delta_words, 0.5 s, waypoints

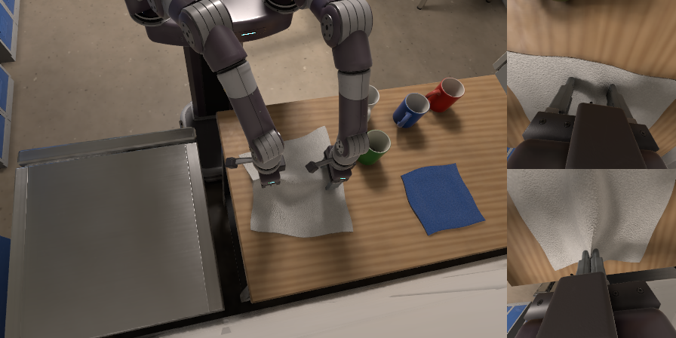R 103 883 343, 12 99 3, 22 0 -98, 6. L 298 940 381, 1 100 1, 14 1 -99, 62. Camera 987, 7 92 39, 100 -7 0

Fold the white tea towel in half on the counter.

R away 1 close 3 L down 7 away 1 tipaway 0 close 7
